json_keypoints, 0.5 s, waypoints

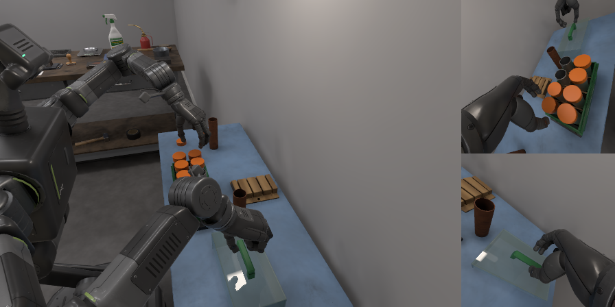R 529 -306 137, 0 0 -100, 100 3 0, 34, tips 15 22 124, 24 71 125, 6 71 125, -10 40 66, -21 39 60. L 469 83 189, 1 -1 -100, -76 64 -1, 55, tips 15 -12 124, 24 -82 125, 6 -82 125, -10 -40 66, -22 -40 59. Base. Camera 398 -667 659, 21 79 -57, 97 -26 0
{"right": {"points": [529.4, -305.3, 257.4, 502.6, -306.7, 137.4, 556.3, -304.9, 137.4], "thumb": [15.0, 22.3, 124.0], "index": [23.6, 71.0, 125.1], "middle": [6.2, 71.1, 125.0], "ring": [-10.0, 40.1, 66.4], "little": [-20.9, 38.7, 59.6]}, "left": {"points": [468.1, 84.8, 309.5, 440.1, 107.3, 189.0, 497.3, 59.1, 189.9], "thumb": [14.9, -12.3, 124.5], "index": [23.9, -82.1, 125.5], "middle": [6.5, -82.3, 125.5], "ring": [-9.8, -40.0, 66.2], "little": [-21.7, -39.6, 59.0]}, "base": [0.0, 0.0, 0.000]}

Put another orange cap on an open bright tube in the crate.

{"right": {"points": [529.7, -304.4, 257.4, 502.7, -305.9, 137.4, 556.8, -304.0, 137.4], "thumb": [15.1, 22.0, 124.1], "index": [23.6, 70.8, 125.1], "middle": [6.1, 71.3, 125.1], "ring": [-10.1, 40.1, 66.6], "little": [-21.4, 39.0, 59.7]}, "left": {"points": [454.3, 272.2, 243.0, 424.4, 296.8, 123.0, 484.1, 247.3, 123.0], "thumb": [15.0, -10.8, 124.4], "index": [23.9, -83.5, 125.4], "middle": [6.5, -83.5, 125.5], "ring": [-9.8, -40.0, 66.3], "little": [-21.6, -39.6, 59.1]}, "base": [0.1, -0.1, 0.000]}
